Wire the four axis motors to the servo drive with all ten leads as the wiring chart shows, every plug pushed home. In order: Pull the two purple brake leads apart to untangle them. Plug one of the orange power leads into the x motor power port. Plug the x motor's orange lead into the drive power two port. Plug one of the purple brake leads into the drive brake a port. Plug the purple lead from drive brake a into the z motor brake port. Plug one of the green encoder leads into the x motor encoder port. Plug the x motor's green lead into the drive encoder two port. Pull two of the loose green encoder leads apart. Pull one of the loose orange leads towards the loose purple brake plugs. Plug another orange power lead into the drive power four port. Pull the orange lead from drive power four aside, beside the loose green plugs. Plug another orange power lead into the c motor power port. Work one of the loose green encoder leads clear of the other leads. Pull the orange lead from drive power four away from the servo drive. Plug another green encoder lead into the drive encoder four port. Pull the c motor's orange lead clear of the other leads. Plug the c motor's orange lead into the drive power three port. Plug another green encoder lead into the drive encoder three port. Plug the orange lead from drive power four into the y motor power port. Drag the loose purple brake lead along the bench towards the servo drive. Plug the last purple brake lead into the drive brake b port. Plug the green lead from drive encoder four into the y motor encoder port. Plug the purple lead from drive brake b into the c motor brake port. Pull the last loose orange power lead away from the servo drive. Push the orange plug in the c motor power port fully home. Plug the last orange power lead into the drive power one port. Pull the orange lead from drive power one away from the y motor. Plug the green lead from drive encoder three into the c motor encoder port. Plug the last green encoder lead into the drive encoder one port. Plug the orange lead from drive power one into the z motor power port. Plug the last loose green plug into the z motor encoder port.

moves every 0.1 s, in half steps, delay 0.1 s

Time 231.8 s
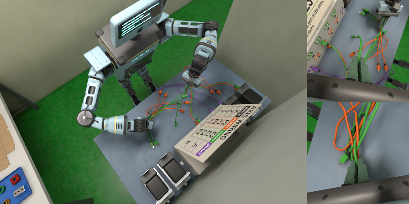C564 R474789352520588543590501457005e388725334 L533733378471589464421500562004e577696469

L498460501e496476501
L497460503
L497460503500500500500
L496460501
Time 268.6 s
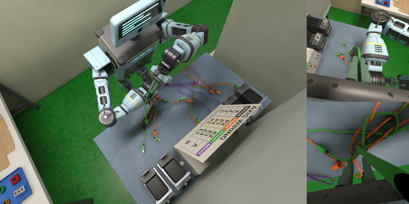C564 R477780384500600499426499432022e418726335 L483697361451577459435499576004e554679442

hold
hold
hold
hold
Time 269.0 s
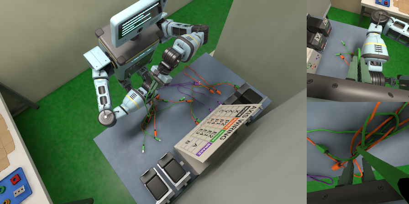C564 R477780384500600499426499432022e418726335 L483697361451577459435499576004e554679442

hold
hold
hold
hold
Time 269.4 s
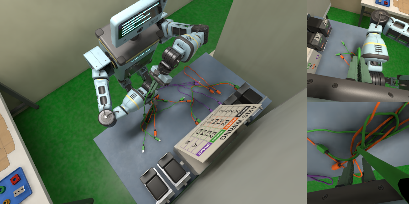C564 R477780384500600499426499432022e418726335 L483697361451577459435499576004e554679442

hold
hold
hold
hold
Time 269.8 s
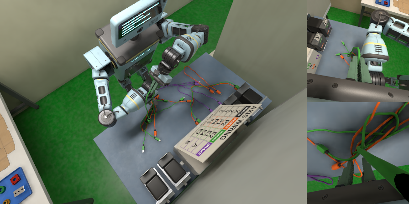C564 R477780384500600499426499432022e418726335 L483697361451577459435499576004e554679442

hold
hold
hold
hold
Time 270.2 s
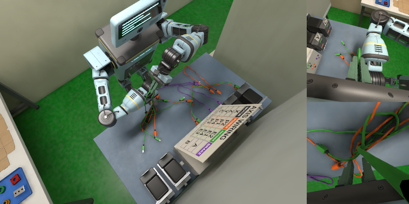C564 R477780384500600499426499432022e418726335 L483697361451577459435499576004e554679442

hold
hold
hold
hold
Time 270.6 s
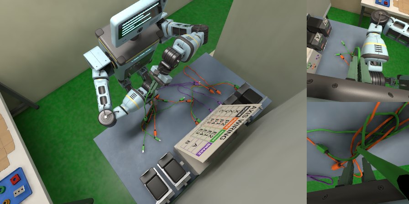C564 R477780384500600499426499432022e418726335 L483697361451577459435499576004e554679442

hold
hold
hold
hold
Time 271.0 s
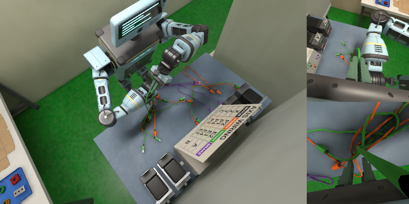C564 R477780384500600499426499432022e418726335 L483697361451577459435499576004e554679442

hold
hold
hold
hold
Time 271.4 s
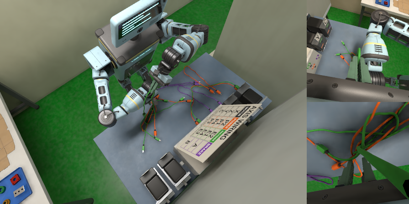C564 R477780384500600499426499432022e418726335 L483697361451577459435499576004e554679442

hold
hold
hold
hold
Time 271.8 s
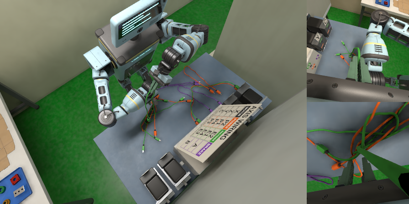C564 R477780384500600499426499432022e418726335 L483697361451577459435499576004e554679442

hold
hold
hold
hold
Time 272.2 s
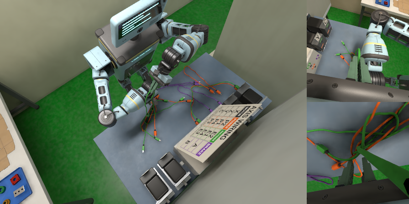C564 R477780384500600499426499432022e418726335 L483697361451577459435499576004e554679442

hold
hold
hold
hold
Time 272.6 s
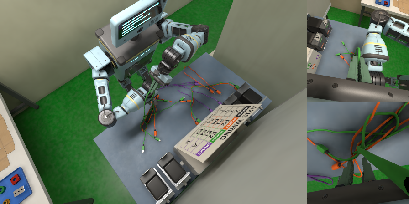C564 R477780384500600499426499432022e418726335 L483697361451577459435499576004e554679442

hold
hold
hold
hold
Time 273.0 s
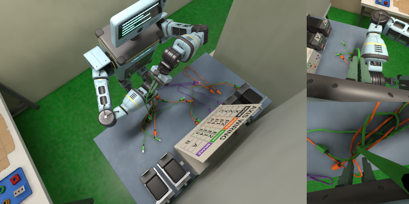C564 R477780384500600499426499432022e418726335 L483697361451577459435499576004e554679442

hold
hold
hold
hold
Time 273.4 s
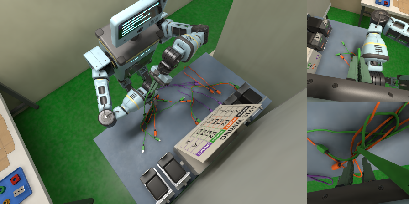C564 R477780384500600499426499432022e418726335 L483697361451577459435499576004e554679442

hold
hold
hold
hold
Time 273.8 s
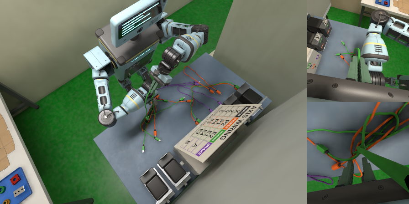C564 R477780384500600499426499432022e418726335 L483697361451577459435499576004e554679442

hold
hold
R501504504
R500510508
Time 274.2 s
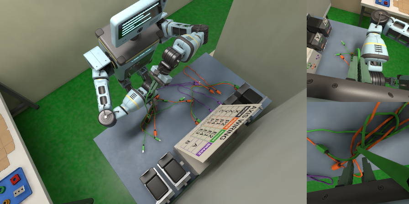C564 R477780384500600499426499432022e418726335 L483697361451577459435499576004e554679442

R499516514502502500500
R500520516e509508504
R500524518500504500500
R500526518
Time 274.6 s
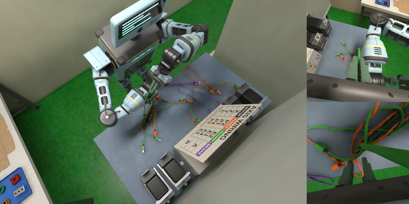C564 R477784388499600500425499433022e420729336 L483697361451577459435499576004e554679442

R498528516500502500500
R497528512
R499526506
R500522502
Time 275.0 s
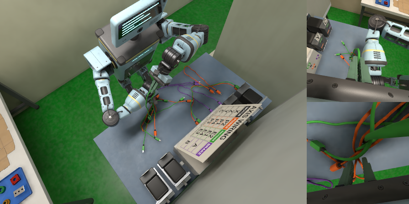C564 R477790391499600500424499434022e421733337 L483697361451577459435499576004e554679442

R500516502
hold
R498502500
R498502500500500500478
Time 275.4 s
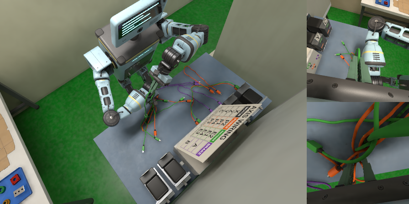C564 R476793391499600500424499435022e421734337 L483697361451577459435499576004e554679442

R500502500
hold
hold
hold
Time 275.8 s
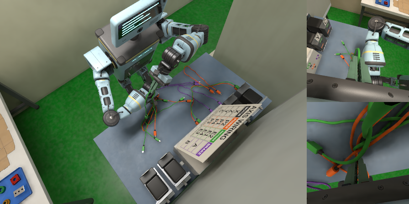C564 R476793391499600500424499435004e421734337 L483697361451577459435499576004e554679442

hold
hold
hold
hold
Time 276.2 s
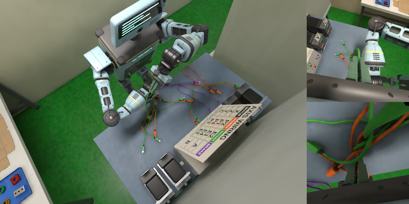C564 R476793391499600500424499435004e421734337 L483697361451577459435499576004e554679442

hold
hold
hold
hold
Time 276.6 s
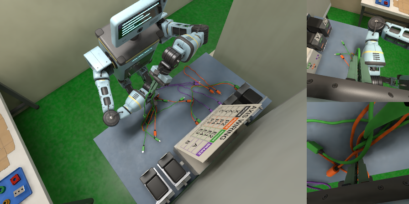C564 R476793391499600500424499435004e421734337 L483697361451577459435499576004e554679442

hold
hold
hold
R501500502 L499498498
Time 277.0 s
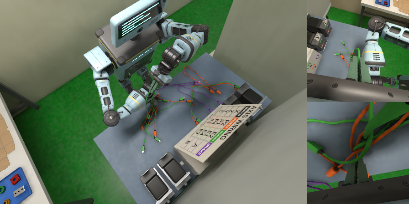C564 R476793391499600500424499435004e421734337 L483697361451577459435499576004e554679442

R503502505 L498498493
R506506508 L497498487
R509508513 L497498481
R513508515 L493496478
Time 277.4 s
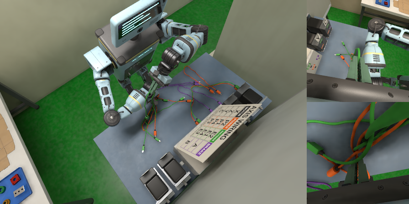C564 R477794392499600500424499435004e423735338 L483697359451577459435499576004e552680440

R513508515 L493494478
R511508515 L493494478
R509508513 L495494478
R508506510 L498496485
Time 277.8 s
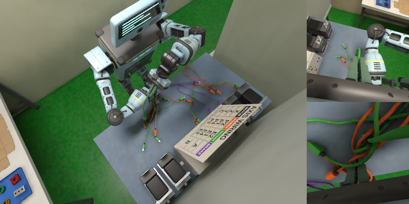C564 R480795395499600500424499435004e427737340 L481696354451577459436499576004e548679436

R506504508 L499498489
L499498496
hold
R500502500
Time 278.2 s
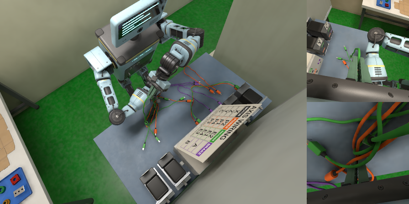C564 R481796397499600500424499435004e428738341 L481696352451577459435499576004e547680436

hold
hold
hold
hold
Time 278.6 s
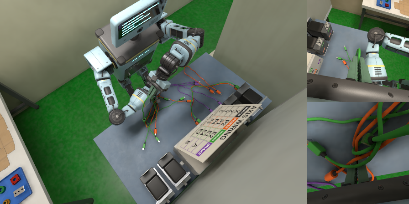C564 R481796397499600500424499435004e428738341 L481696352451577459435499576004e547679436

hold
hold
hold
hold
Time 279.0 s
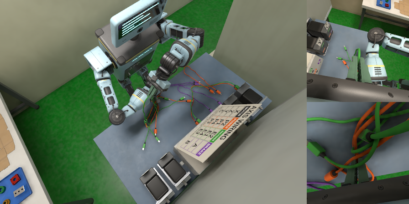C564 R481796397499600500424499435004e428738341 L481696352451577459435499576004e547679436

hold
hold
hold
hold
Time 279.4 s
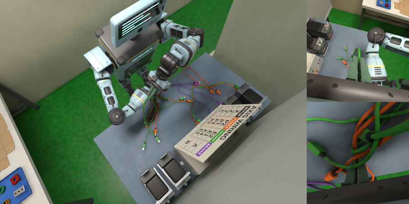C564 R481796397499600500424499435004e428738341 L481696352451577459435499576004e547679436

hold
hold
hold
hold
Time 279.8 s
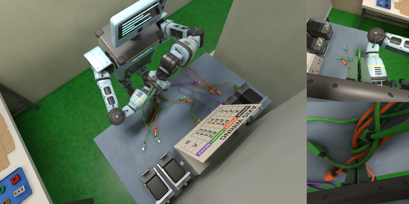C564 R481796397499600500424499435004e428738341 L481696352451577459435499576004e547679436

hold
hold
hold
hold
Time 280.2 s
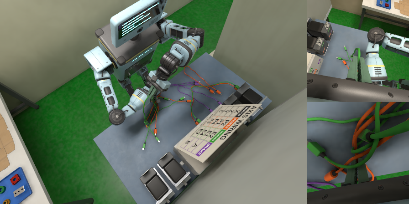C564 R481796397499600500424499435004e428738341 L481696352451577459435499576004e547679436

L501496496498500501500
L504494491495500503500
L508490485494500507500
L511484482491500510500
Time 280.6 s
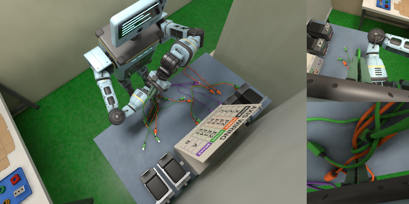C564 R481796397499600500424499435004e428738341 L481695351450576458435500576004e547680436

L512482478488500514500
L512482476488500514500
L510480476488500514500
L510480476488500514500
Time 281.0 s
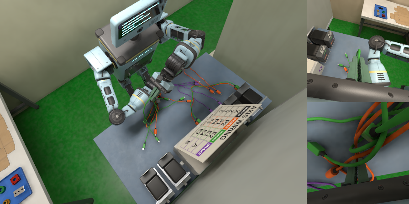C564 R481796397499600500424499435004e428738341 L484691346443567452436500577004e549684435

L512480476488500514500e504508499
L512482476489500512500e501508496
L512482478489498512500
L509484480491500512500
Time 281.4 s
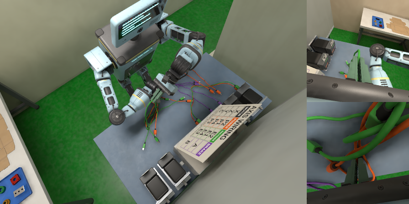C564 R481796397499600500424499435004e428738341 L486688341438558448436500577004e550686435

L508486483494500509500
L505492489495500505500
L501496494497500503500
hold
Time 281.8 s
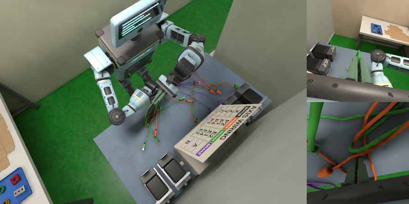C564 R481796397499600500424499435004e428738341 L488685338434551445436500577004e549689433

hold
hold
hold
hold
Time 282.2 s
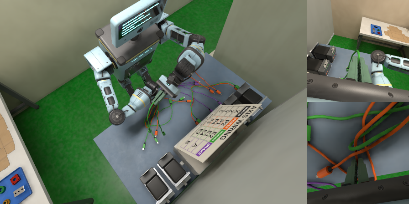C564 R481796397499600500424499435004e428738341 L488685337434550445436500577004e549689433

hold
hold
hold
hold
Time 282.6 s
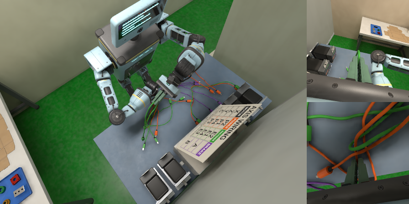C564 R481796397499600500424499435004e428738341 L488685337434550445436500577004e549689433

hold
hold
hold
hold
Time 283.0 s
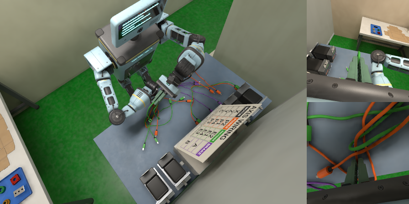C564 R481796397499600500424499435004e428738341 L488685337434551445436500577004e549689433

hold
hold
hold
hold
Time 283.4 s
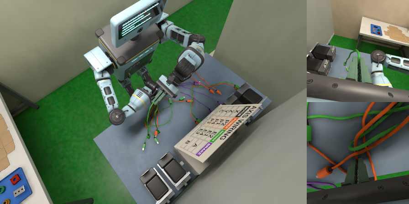C564 R481796397499600500424499435004e428738341 L488685337434551445436500577004e549689433

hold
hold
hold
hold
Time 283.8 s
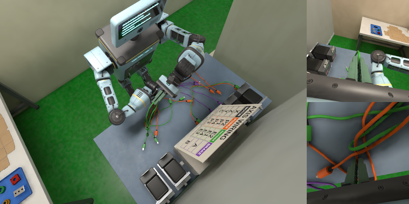C564 R481796397499600500424499435004e428738341 L488685337434551445436500577004e549689433

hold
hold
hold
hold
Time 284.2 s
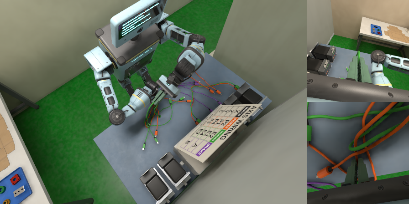C564 R481796397499600500424499435004e428738341 L488685337434551445436500577004e549689433

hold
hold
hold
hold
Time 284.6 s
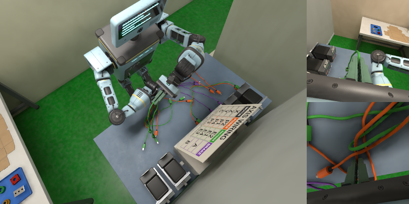C564 R481796397499600500424499435004e428738341 L488685337434551445436500577004e549689433

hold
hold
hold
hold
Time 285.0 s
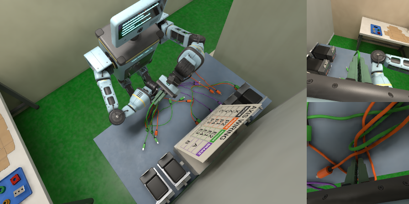C564 R481796397499600500424499435004e428738341 L488685337434551445436500577004e549689433

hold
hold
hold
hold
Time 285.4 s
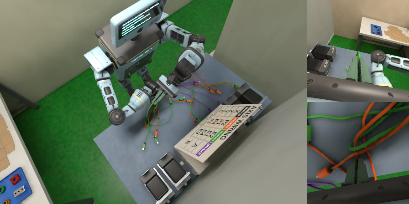C564 R481796397499600500424499435004e428738341 L488685337434551445436500577004e549689433

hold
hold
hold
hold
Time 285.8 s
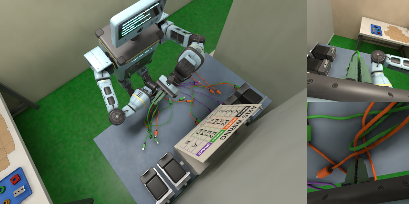C564 R481796397499600500424499435004e428738341 L488685337434551445436500577004e549689433

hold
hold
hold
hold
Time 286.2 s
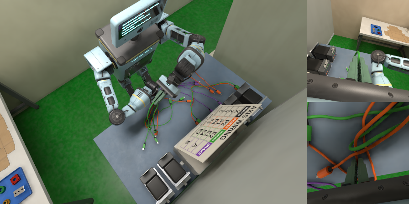C564 R481796397499600500424499435004e428738341 L488685337434551445436500577004e549689433

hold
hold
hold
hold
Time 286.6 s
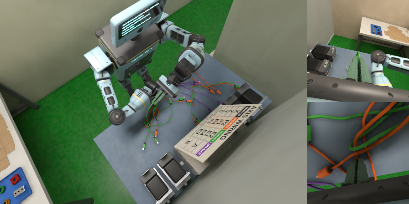C564 R481796397499600500424499435004e428738341 L488685337434551445436500577004e549689433

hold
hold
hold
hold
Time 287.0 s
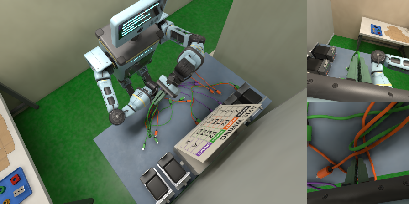C564 R481796397499600500424499435004e428738341 L488685337434551445436500577004e549689433

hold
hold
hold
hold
